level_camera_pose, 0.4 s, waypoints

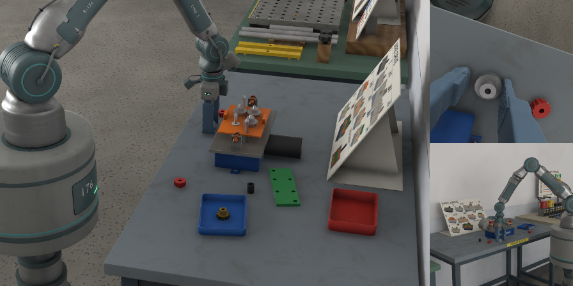R 10 929 1917, 2 100 7, 21 -7 98, 49. Base. Camera 941, 1 46 89, 100 -2 0
R502732729502600507521493598049 B500500500

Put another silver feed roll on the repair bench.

R508708722502600507521493598049
